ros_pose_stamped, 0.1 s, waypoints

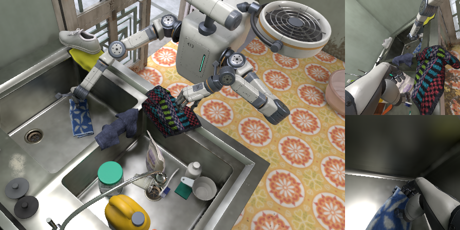R 479 -445 21, 8 -5 -100, -51 -86 0, 45, tips 15 18 124, 21 77 125, 4 78 125, -12 74 121, -27 76 109. L 329 129 349, 14 0 -99, -63 77 -9, 36, tips 15 -21 124, 21 -72 125, 4 -72 125, -13 -73 122, -27 -74 109. Camera 989 425 1232, -53 -28 -80, -60 79 12
right_pose: {position: {x: 0.4793, y: -0.4448, z: 0.0212}, orientation: {x: 0.963, y: -0.264, z: 0.046, w: 0.015}}
right_gripper: {position: 0.0447}
right_thumb: {thumb_x: 0.0154, thumb_y: 0.0179, thumb_z: 0.1243}
right_index: {index_x: 0.0208, index_y: 0.0768, index_z: 0.1252}
right_middle: {middle_x: 0.0043, middle_y: 0.0785, middle_z: 0.1250}
right_ring: {ring_x: -0.0124, ring_y: 0.0738, ring_z: 0.1215}
right_little: {little_x: -0.0271, little_y: 0.0756, little_z: 0.1091}
left_pose: {position: {x: 0.3292, y: 0.1290, z: 0.3493}, orientation: {x: -0.336, y: 0.939, z: -0.024, w: 0.066}}
left_gripper: {position: 0.0360}
left_thumb: {thumb_x: 0.0151, thumb_y: -0.0209, thumb_z: 0.1244}
left_index: {index_x: 0.0210, index_y: -0.0719, index_z: 0.1251}
left_middle: {middle_x: 0.0039, middle_y: -0.0720, middle_z: 0.1253}
left_ring: {ring_x: -0.0126, ring_y: -0.0729, ring_z: 0.1218}
left_little: {little_x: -0.0273, little_y: -0.0745, little_z: 0.1095}

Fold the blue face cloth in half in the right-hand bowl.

right_pose: {position: {x: 0.4783, y: -0.4453, z: 0.0251}, orientation: {x: 0.964, y: -0.264, z: 0.040, w: 0.013}}
right_gripper: {position: 0.0443}
right_thumb: {thumb_x: 0.0155, thumb_y: 0.0189, thumb_z: 0.1237}
right_index: {index_x: 0.0208, index_y: 0.0770, index_z: 0.1252}
right_middle: {middle_x: 0.0043, middle_y: 0.0780, middle_z: 0.1248}
right_ring: {ring_x: -0.0124, ring_y: 0.0727, ring_z: 0.1215}
right_little: {little_x: -0.0271, little_y: 0.0743, little_z: 0.1091}
left_pose: {position: {x: 0.3292, y: 0.1289, z: 0.3483}, orientation: {x: -0.334, y: 0.940, z: -0.027, w: 0.067}}
left_gripper: {position: 0.0351}
left_thumb: {thumb_x: 0.0152, thumb_y: -0.0201, thumb_z: 0.1245}
left_index: {index_x: 0.0209, index_y: -0.0719, index_z: 0.1251}
left_middle: {middle_x: 0.0039, middle_y: -0.0712, middle_z: 0.1253}
left_ring: {ring_x: -0.0126, ring_y: -0.0725, ring_z: 0.1221}
left_little: {little_x: -0.0270, little_y: -0.0746, little_z: 0.1094}
